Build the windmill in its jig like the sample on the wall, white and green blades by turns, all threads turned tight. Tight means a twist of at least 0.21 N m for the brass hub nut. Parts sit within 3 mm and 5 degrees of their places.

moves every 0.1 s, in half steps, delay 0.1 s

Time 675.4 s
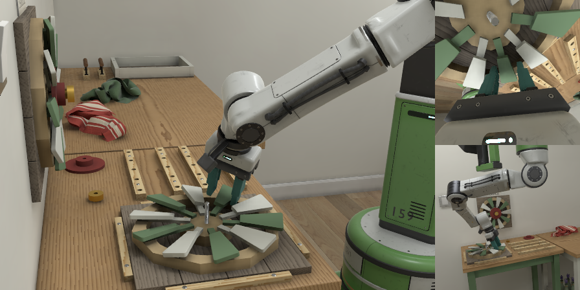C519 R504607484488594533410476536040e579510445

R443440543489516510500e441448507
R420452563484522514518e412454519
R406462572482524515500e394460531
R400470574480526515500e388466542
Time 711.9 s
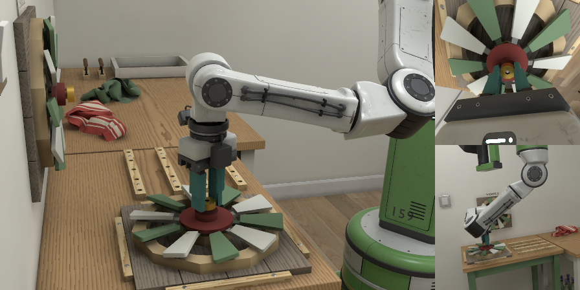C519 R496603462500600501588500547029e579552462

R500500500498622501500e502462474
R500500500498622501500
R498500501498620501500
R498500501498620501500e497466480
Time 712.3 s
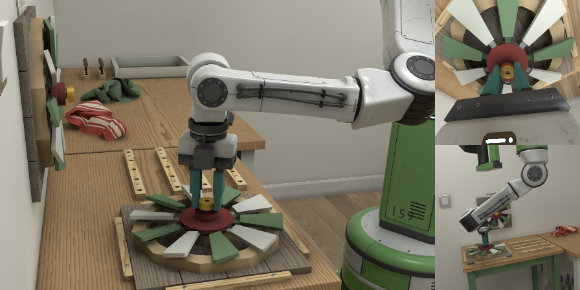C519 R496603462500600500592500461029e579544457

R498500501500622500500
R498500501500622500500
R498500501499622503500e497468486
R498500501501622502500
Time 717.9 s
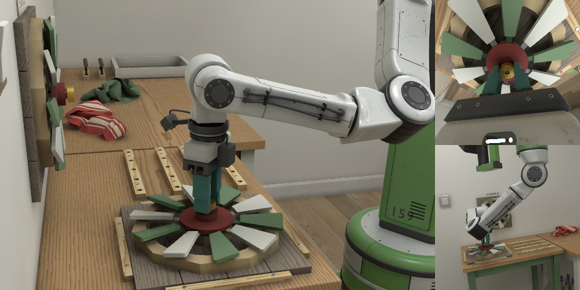C519 R496603462500600500542500591030e578557466

R497498499498568501500
R497498499500596500500e504468475
R499498498501614502500
R499498498501622502500e504462473
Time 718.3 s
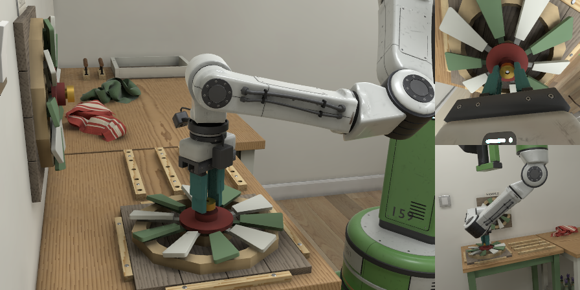C519 R496603462500600500582500558030e579551462

R499498498498624501500
R499498498498624501500
R498498501498624501500e499462477
R498498501500624500500
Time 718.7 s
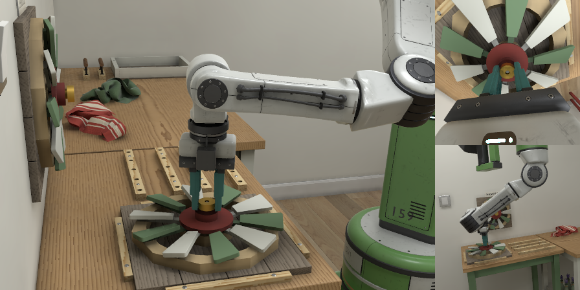C519 R496603462500600500599500483030e579546458

R500498500500624500500
R499498498500624500500e498464482
R499498498500622500500
R499498498501622502500
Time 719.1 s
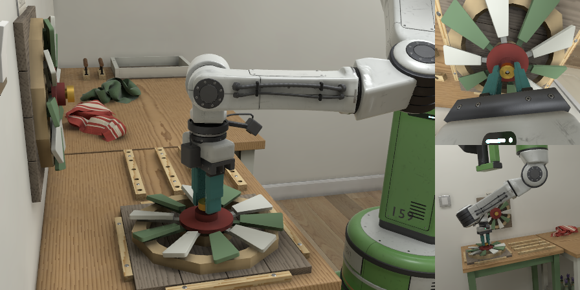C519 R496603462500600500538500407030e578537453

R500498500501622502500e496468487
R499498498500622500500
R499498498500622500500
R499498498500622500500e495472491
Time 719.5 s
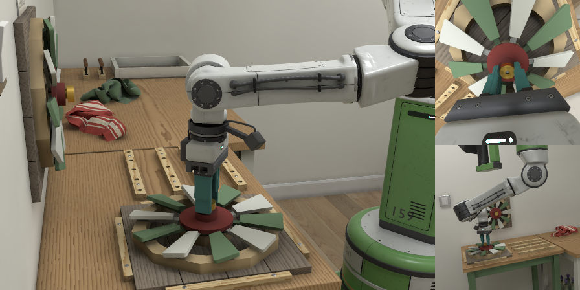C519 R496603462500600500451500413030e577532451

R499498498498622501500
R499498498498620501500
R499498498498620501500e494476494
R499498498500622500500
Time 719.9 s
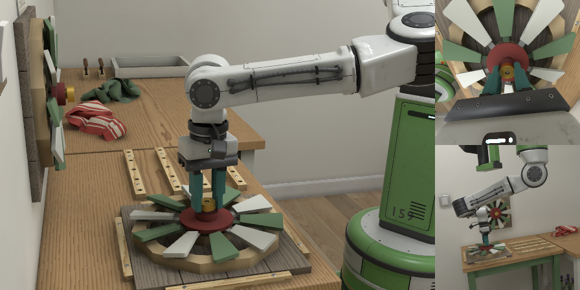C519 R496604462500600500401500483029e576526450

R499498498500622500500e494476494
R499498498501620502500
R499498498499618503510e496480495
R499498498499604503500
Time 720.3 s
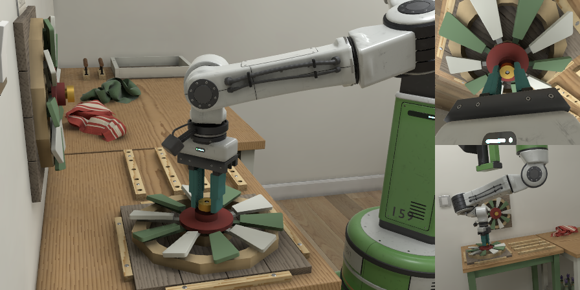C519 R496604462500600500418500558029e575523449

R500500500500584500500
R500498500500548500500
R500498500500518500500
R500500500
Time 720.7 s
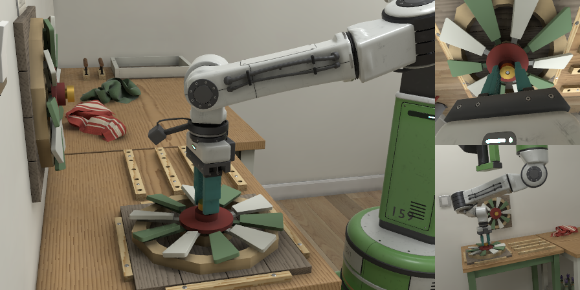C519 R496603462500600500466500594039e574521448

hold
hold
hold
R501498502500466500500e500500500
R501498502500432500500
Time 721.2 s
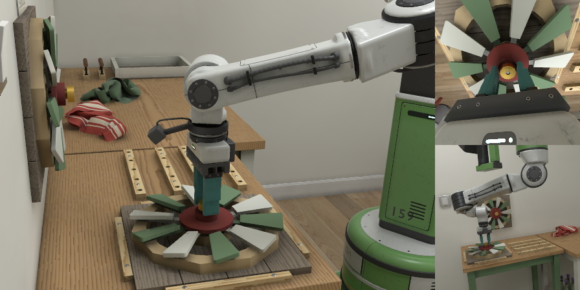C519 R496604461500600500464500593039e574521449

R500500500500406500500
R500500500500390500500e505514503
R500500500500380500500
R500498500500378500500
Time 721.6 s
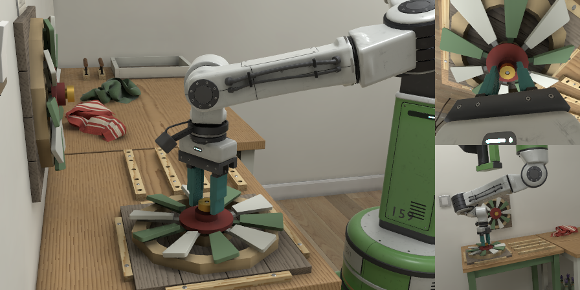C519 R496604462500600500411500546039e575524449

R500500500500378500500e506518504
R500500500500380500500
R500500500499380498500
R500498500500378500500e504522507
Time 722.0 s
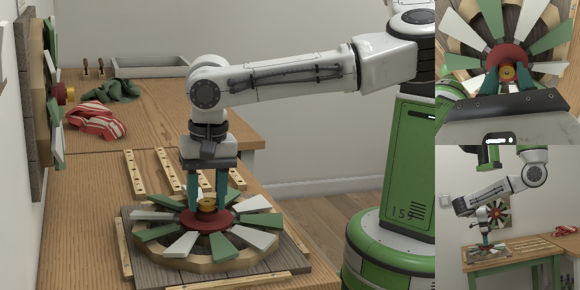C519 R496604462500600500405500470039e576528450

R501500502500378500500
R500498500500380500500e504520507
R500500500500380500500
R500498500500378500500e503524509
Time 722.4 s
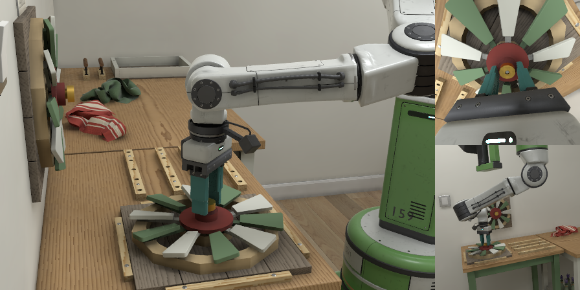C519 R496603461500600500474500403039e578534452

R503500501502378499500
R502500499500380500500
R500500500500380500500e503528514
R498500501500378500500
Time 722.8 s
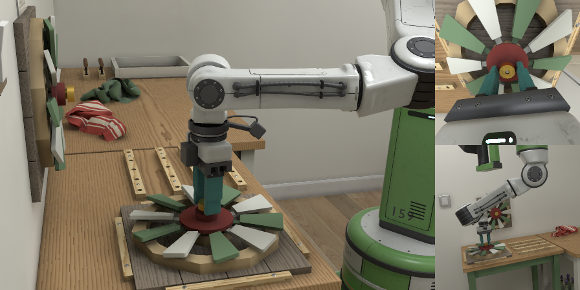C519 R496604462500600500559500419039e579540455

R500500500500378500500e501528515
R501500502500380500500
R500498500500380500500
R500500500500378500500e499532522
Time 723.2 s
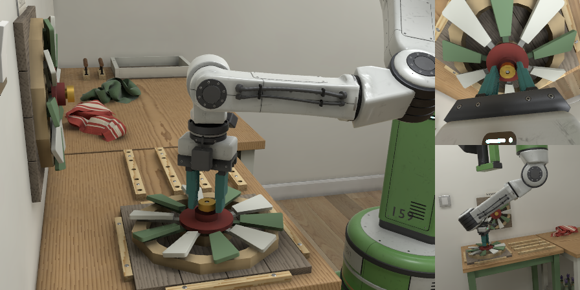C519 R496604462500600500600500496039e579548459

R500500500500378500500
R501498502500382500460
R501500502500398500500e499530522
R500500500500418500500
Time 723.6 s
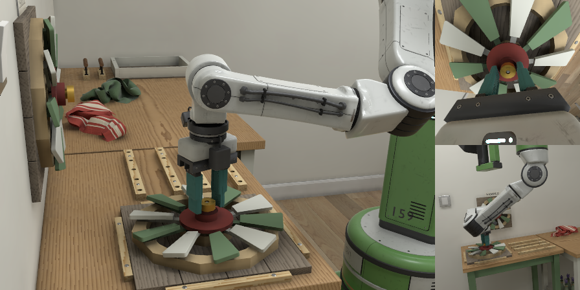C519 R496603462500600500567500574039e579554464

R500500500500452500500
hold
hold
hold
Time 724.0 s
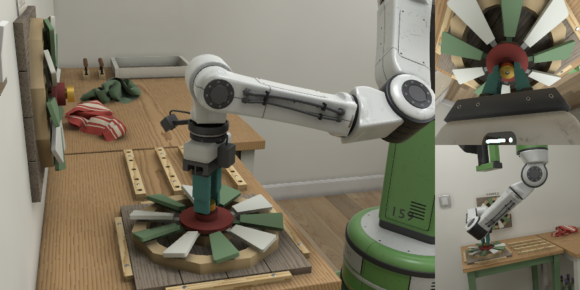C519 R496604462500600500543500590029e578556465

R499498498500500500500
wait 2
R499498498500532500500
R499498498500566500500e502478482
R499498498500592500500
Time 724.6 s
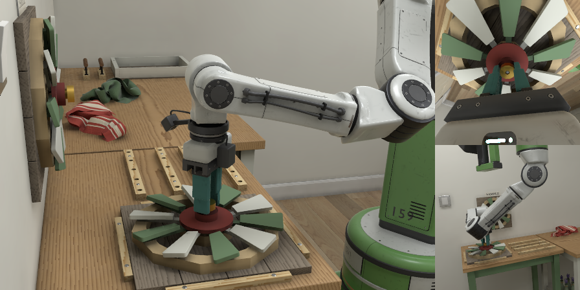C519 R496604462500600500556500583029e579554464

R499498498500608500500e502464474
R499498498500616500500
R499498498500618500500e500462475
R499498498500618500500
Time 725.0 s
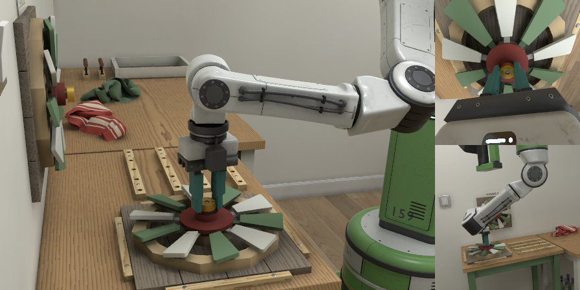C519 R496604462500600500598500519029e579547459

R499498498500618500500e499464479
R499498498500618500500
R499498498500618500500e498466482
R499498498500620500500
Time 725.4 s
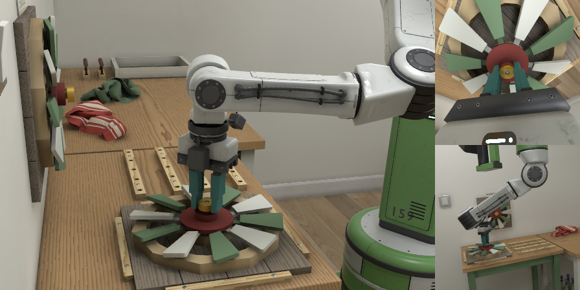C519 R496604462500600500579500439029e579541455

R499498498500620500500e497466484
R499500498500618500500
R499500498500618500500
R499500498500618500500e496470489
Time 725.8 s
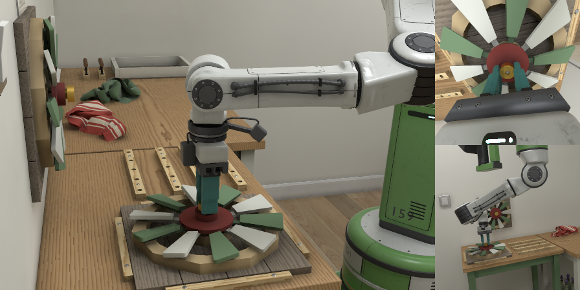C519 R496604462500600500504500400029e578535452

R499500498500618500500
R499500498500620500500
R499500498500618500500e495474491
R499500498500610500500
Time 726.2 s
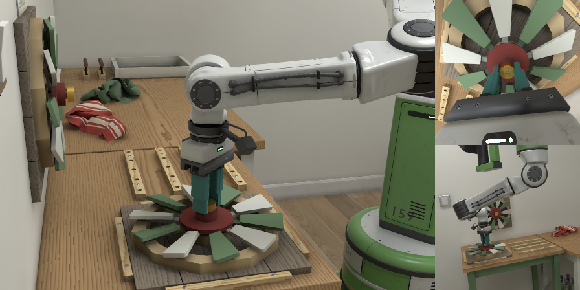C519 R496604462500600500428500431029e577529451

R499500498500600500500
R499500498500586500500
R497500499500576500500e496482495
R498500501498570501500
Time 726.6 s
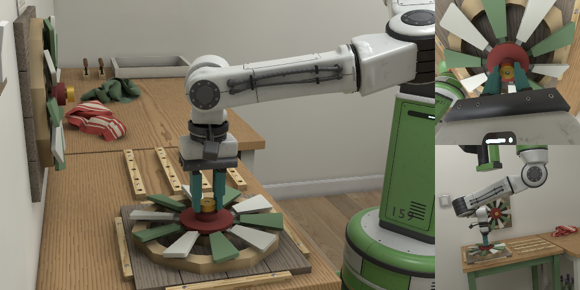C519 R496604461500600500401500488031e576526450

R498498501498568501500
R499498503500566500500
R500498500501564502500
R500498500501562502500e497486497
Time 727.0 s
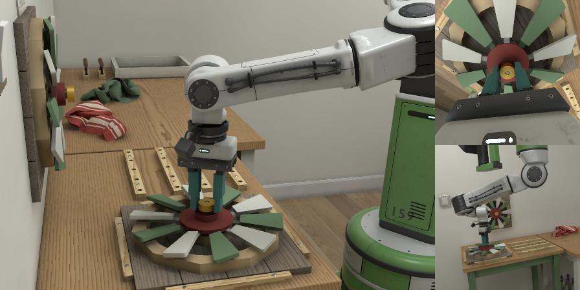C519 R496604462500600500404500528031e575525449

R500500500500556500500
R500500500500534500500
R501500502500516500500
hold
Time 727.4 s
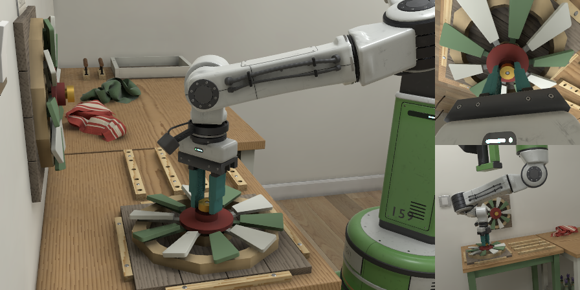C519 R496604461500600500420500561030e575523449

hold
R501498502500504500512
hold
hold
hold
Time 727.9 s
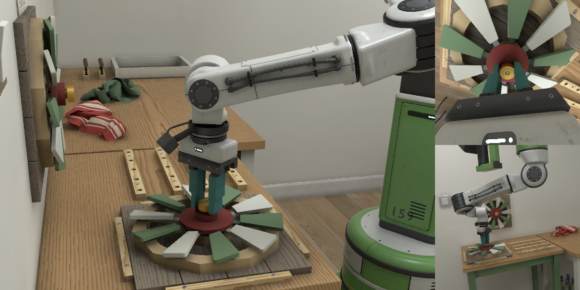C519 R496604462500600500421500561035e575523449

hold
hold
R500492500500500500508
R500480500
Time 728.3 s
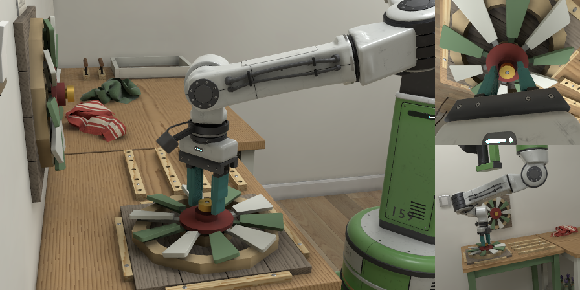C519 R496604462500600500422500562042e575523449

R503458501499500503500
R511432507494500508500
R525414519485500518500e551446481
R542410532476500529500
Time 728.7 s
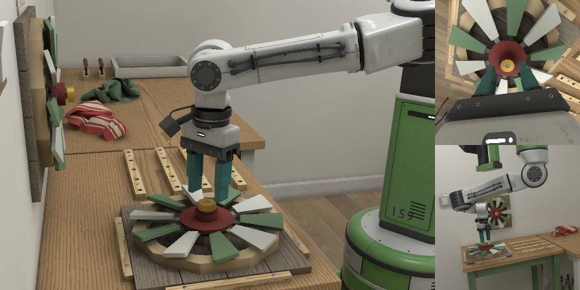C519 R498593463495600497422498562050e581515446

R548422537477500531500
R541440533484500522500
R527462525491500511500
R518480515
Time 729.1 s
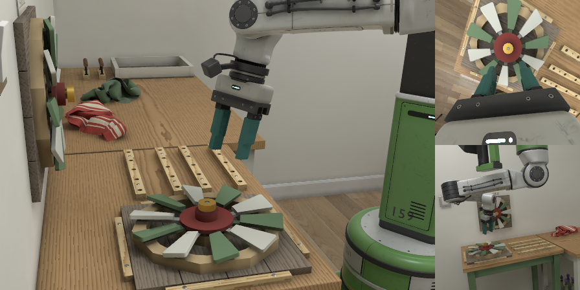C519 R507578470477596482422493563050e594507444

R508492506498500501500
hold
R501500502
hold
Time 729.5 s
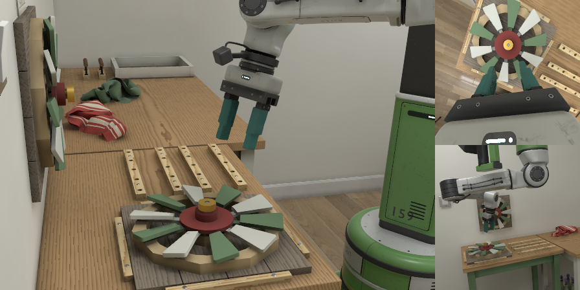C519 R508576471475595481422493563050e595507444

hold
hold
hold
R500498500
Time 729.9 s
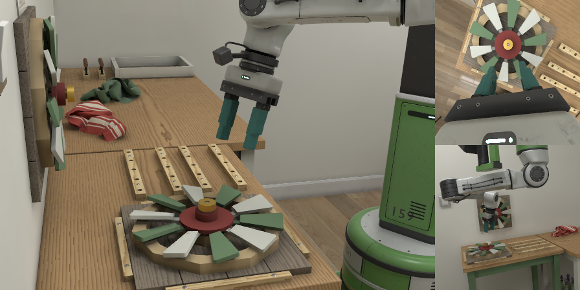C519 R508576471476595481422493563050e595507444

hold
hold
hold
hold
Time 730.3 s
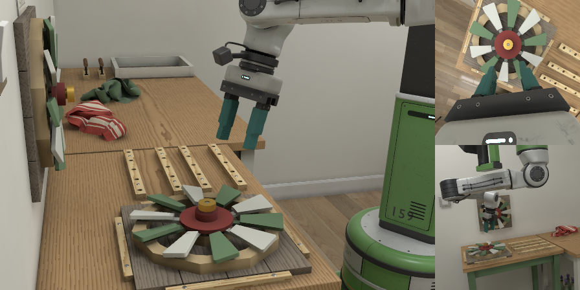C519 R508576471476595481422493563050e595506444

done
